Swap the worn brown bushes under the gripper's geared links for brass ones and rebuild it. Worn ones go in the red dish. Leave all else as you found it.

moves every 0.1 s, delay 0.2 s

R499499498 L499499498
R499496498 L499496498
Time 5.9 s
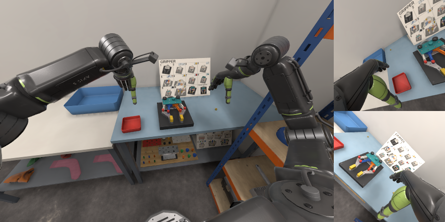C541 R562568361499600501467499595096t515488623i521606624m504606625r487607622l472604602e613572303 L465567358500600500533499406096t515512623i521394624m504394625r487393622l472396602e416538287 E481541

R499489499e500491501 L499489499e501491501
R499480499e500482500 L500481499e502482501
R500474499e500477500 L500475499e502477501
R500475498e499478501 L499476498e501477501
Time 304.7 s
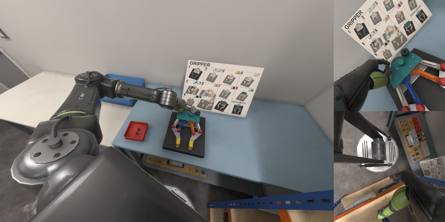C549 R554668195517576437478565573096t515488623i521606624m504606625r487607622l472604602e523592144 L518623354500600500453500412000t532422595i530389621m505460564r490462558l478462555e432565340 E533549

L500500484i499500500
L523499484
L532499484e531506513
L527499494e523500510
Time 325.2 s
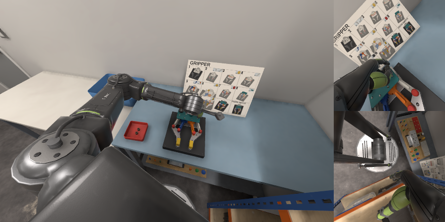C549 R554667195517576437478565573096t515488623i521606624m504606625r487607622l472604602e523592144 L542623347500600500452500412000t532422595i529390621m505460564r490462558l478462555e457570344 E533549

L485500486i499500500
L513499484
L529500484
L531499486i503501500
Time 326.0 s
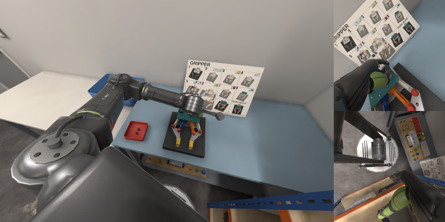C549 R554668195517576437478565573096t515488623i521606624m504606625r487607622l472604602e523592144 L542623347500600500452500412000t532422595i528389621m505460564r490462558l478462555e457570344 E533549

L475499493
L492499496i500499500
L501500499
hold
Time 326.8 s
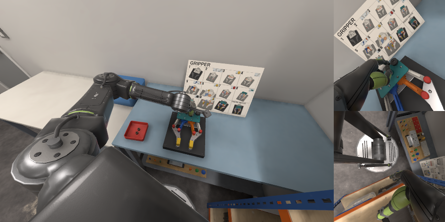C549 R554667195517576437478565573096t515488623i521606624m504606625r487607622l472604602e524592144 L532623348500600500452500412000t532422595i529390621m505460564r490462558l478462555e446568343 E533549

L529500485
L529499486i503502500e530502502
L516499504e510495502
L496499526i503505502e489495500
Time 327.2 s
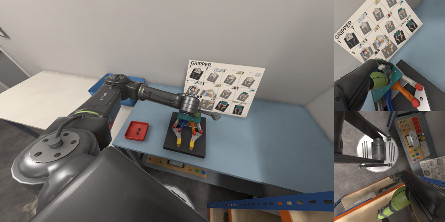C549 R554667195518576437478565573096t515488623i521606624m504606625r487607622l472604602e524592144 L541623344500600500453500412000t532422595i526383619m505460564r490462558l478462555e455570343 E533549

L476499518i502501501e472497498
L466500499i501500500e467496497
L485499487e487499499
L513499484
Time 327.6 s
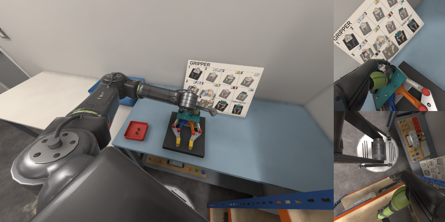C549 R554667195517576437478565573096t515488623i521606624m504606625r487607622l472604602e523592144 L536623349500600500452499412000t532422595i529390621m505460564r490462558l478462555e452569344 E533549

L528500483
L530499485i502502501
L517499504i506507503
L496499526i503506502
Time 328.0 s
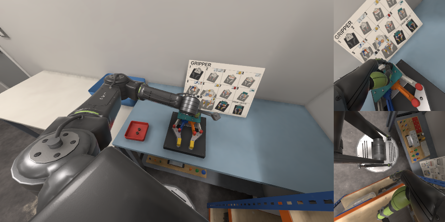C549 R554667195517576437478565573096t515488623i521606624m504606625r487607622l472604602e524592144 L542623343500600499453500412000t532422595i527386619m505460564r490462558l478462555e458570344 E533549

L475499519i501501501
L466499498e468495497
L485500486e489498499
L513499484e517502502
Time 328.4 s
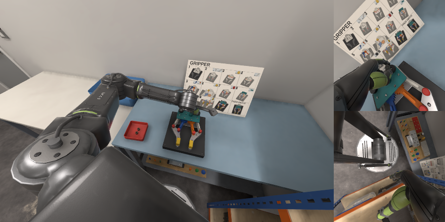C549 R554667195517576437478565573096t515488623i521606624m504606625r487607622l472604602e524592144 L534623349500600500452500412000t532422595i529390622m505460564r490462558l478462555e448569343 E533549

L528500484i500499499e530504503
L531499486i503499499
L519499504i506505502
L497499525i504507503
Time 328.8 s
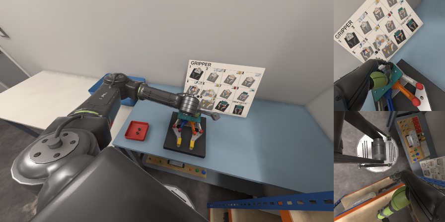C549 R554667195517576437478565573096t515488623i521606624m504606625r487607622l472604602e524592143 L542623343500600499453500412000t532422595i526384619m505460564r490462558l478462555e458569344 E533549

L476499519i502503501
L467499499
L486499486
L512499483
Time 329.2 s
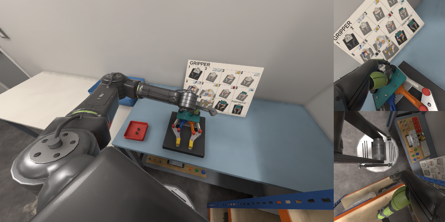C549 R554667195517576437478565573096t515488623i521606624m504606625r487607622l472604602e523592144 L536623350500600500452500412000t532422595i529391621m505460564r490462558l478462555e452569344 E533549

L528500483e531502503
L531500486i503502501
L518499504i505505502
L497499526i503506503
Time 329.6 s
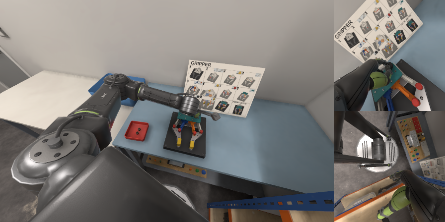C549 R554667195517576437478565573096t515488623i521606624m504606625r487607622l472604602e524592144 L541624344500600500454500411000t532422595i525383618m505460564r490462558l478462555e455570343 E533549

L476498518i502502501
L466499498i501501500
L485500486
L512500484
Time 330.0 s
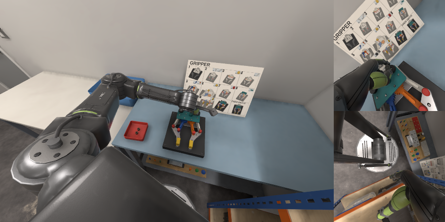C549 R554667195517576437478565573096t515488623i521606624m504606625r487607622l472604602e524592144 L535623349500600500452500412000t532422595i529391622m505460564r490462558l478462555e448569343 E533549

L528499484e531502503
L531499486i503501501e532501502
L519499504i506504502e512499501
L497499525i504507503e489496500
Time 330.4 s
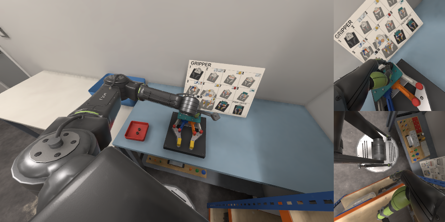C549 R554667195518576437478565573096t515488623i521606624m504606625r487607622l472604602e524592144 L541624344500600500454500411000t532422595i524383618m505460564r490462558l478462555e455570343 E533549

L476498519i501502501e471494499
L466499499e468496497
L486500487
L513500484
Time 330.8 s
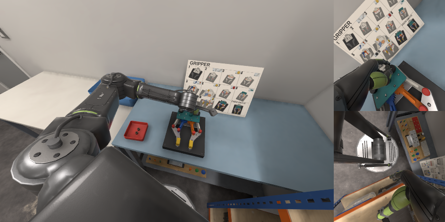C549 R554668195517576437478565573096t515488623i521606624m504606625r487607622l472604602e523592144 L536624350500600500452500412000t532422595i529390622m505460564r490462558l478462555e452569344 E533549

L528499483
L531499486i503500500
L518499504i506506502
L497499525i504507502
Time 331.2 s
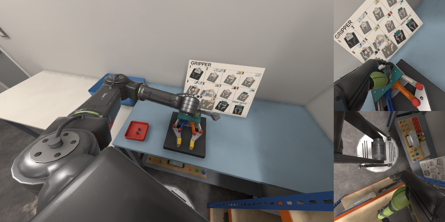C549 R554667195518576437478565573096t515488623i521606624m504606625r487607622l472604602e524592144 L541624344500600500454500411000t532422595i524383618m505460564r490462558l478462555e455570343 E533549

L476499519i502502501e472493499
L467499499e467493498
L486499487i499499500
L513500484
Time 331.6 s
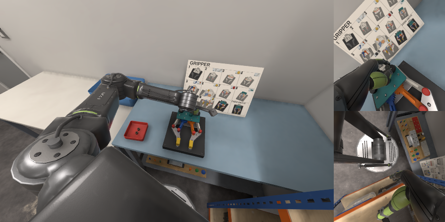C549 R554667195517576437478565573096t515488623i521606624m504606625r487607622l472604602e524592144 L535624349500600500452500412000t532422595i530390622m505460564r490462558l478462555e448568344 E533549

L528500483
L530499486i503501500
L518499504
L497499526i504506502
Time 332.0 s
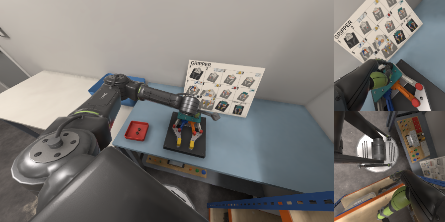C549 R554667195517576437478565573096t515488623i521606624m504606625r487607622l472604602e524592144 L541624344500600500453500412000t532422595i525383618m505460564r490462558l478462555e455570343 E533549

L476498519i502502501
L467499499e468493498
L486500487i499500500e490498499
L513499484e517504501
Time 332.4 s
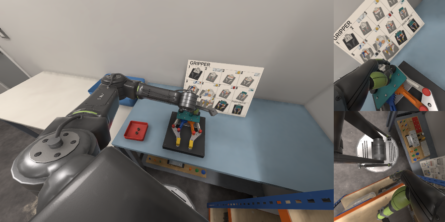C549 R554667195517576437478565573096t515488623i521606624m504606625r487607622l472604602e524592144 L535624349500600500452500412000t532422595i530390622m505460564r490462558l478462555e448568344 E533549

L528500483e531505502
L531499486i503501500
L517499504i506505502
L496499525i503505502
